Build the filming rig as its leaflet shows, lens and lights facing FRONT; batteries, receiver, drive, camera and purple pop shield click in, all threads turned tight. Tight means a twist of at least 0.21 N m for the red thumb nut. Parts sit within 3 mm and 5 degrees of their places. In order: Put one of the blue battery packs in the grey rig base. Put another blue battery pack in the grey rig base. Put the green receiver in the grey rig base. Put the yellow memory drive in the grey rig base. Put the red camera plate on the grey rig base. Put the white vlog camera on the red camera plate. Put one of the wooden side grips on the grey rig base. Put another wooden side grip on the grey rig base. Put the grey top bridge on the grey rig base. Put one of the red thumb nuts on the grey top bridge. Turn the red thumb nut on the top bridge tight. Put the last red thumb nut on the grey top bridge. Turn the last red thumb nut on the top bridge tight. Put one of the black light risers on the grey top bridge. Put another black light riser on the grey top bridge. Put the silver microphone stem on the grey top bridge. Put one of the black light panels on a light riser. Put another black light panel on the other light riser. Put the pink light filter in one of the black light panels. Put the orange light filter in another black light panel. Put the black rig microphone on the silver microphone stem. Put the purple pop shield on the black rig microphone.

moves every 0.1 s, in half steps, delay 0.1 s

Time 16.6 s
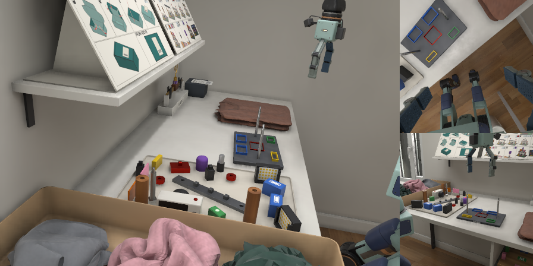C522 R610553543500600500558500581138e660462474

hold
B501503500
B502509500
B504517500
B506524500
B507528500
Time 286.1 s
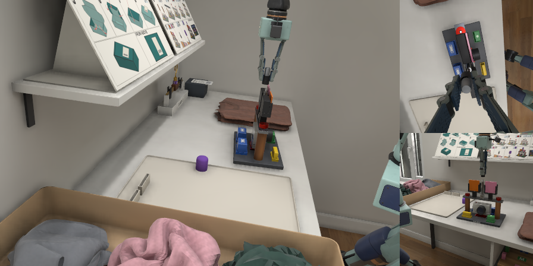C522 R565556538500600500599500490023e632470483

hold
hold
hold
R499502497500502500500
R500506496501502503500
R502510496
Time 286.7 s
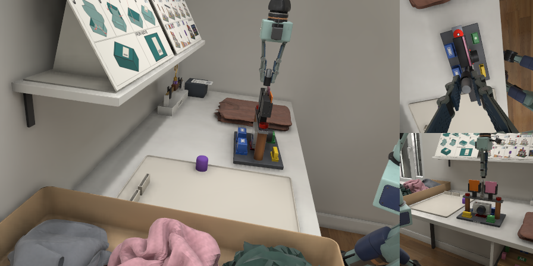C522 R566557539501600501599499488023e632470483

R501510498
R500510500
R500512500
R500510500
R500510500
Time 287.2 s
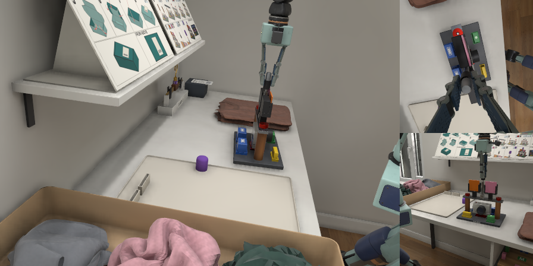C522 R566560538500600501599501488023e632470483

R500512500
R500512500
R500508500
R500504500
hold
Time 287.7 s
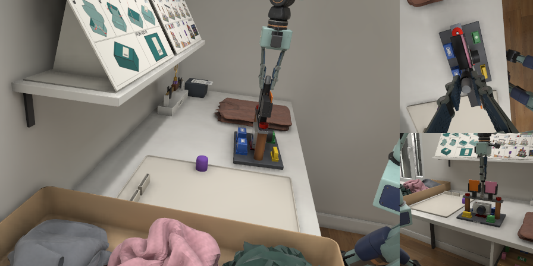C522 R566563538500600501599501488023e632470483

hold
R500502500500500500530
hold
hold
hold
hold
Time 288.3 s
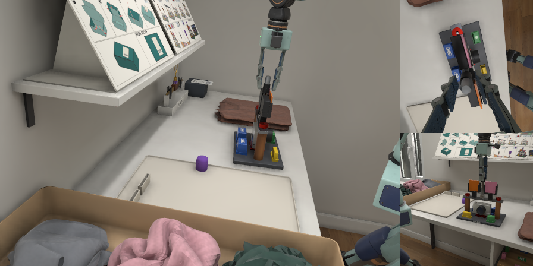C522 R566563538500600501599501488044e632470483

hold
R498492499
R498472495
R496460485500502500500
R490468469500504500500
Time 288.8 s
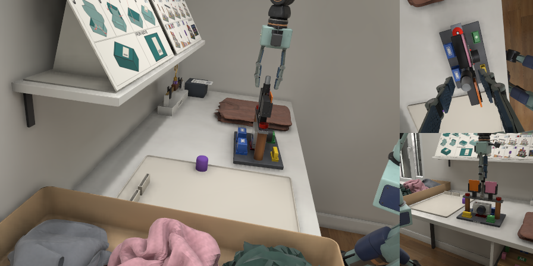C522 R566560538500600501599501488053e632470482

R476488456500504500500
R453510444
R434528442e473510507
R428540446
R427548452500498500500
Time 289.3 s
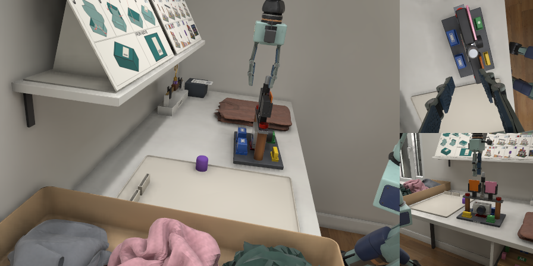C522 R556559525500600502599500486053e629469479

R428556450
R430562451499498502500
R435562454499498502500
R438564453499498502500
R441566452500498500500
